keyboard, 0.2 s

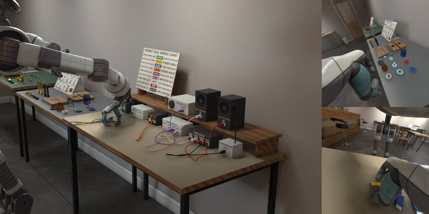R -306 772 2415, 16 93 -34, -90 0 -43, 10, tips 25 37 133, 26 80 135, 9 54 93. L -729 535 2825, 20 97 14, 59 0 -81, 11, tips 24 -36 133, 26 -80 135, 8 -54 93. Base. Camera 1571, 0 26 97, 100 0 0

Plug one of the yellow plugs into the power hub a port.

R> d1 r2 q5 thumb -2 -1 0
